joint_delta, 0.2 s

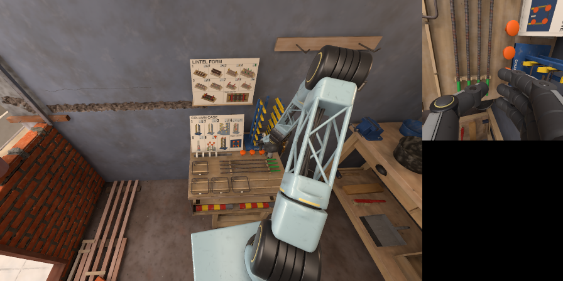R joints 33 48 6 113 30 1 -53, 668 -297 188, 31 -7 -95, 94 -9 31, 14, tips 0 -20 176, 30 17 178, 0 18 178, -30 17 179. Torso joints 728. Base. Camera 18 190 1079, 67 -11 -74, -16 -99 0

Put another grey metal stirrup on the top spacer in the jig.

R507499532564498432509501t500500500i500500500m500499500r500500499 B500500500
